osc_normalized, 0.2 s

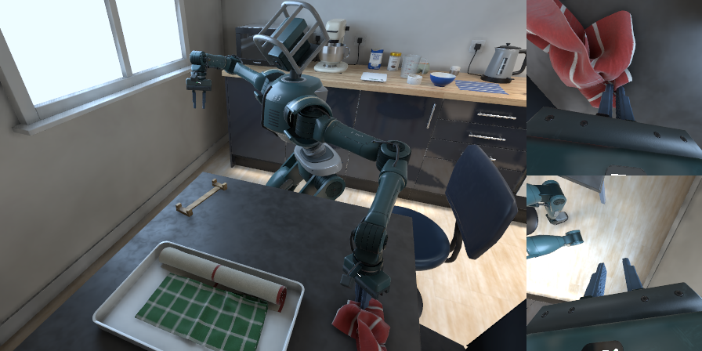R 403 -250 240, 11 14 -98, 99 -9 10, 30. L 91 740 15, -3 12 -99, 23 -96 -12, 8. Base. Camera 466 1124 705, -22 -81 -54, -96 26 0

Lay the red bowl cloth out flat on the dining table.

[0.000, 0.000, 0.000, 0.000, 0.000, 0.000, 0.45, -0.001, 0.004, 0.014, 0.000, 0.000, 0.000, 0.88, 0.000, 0.000, 0.000]
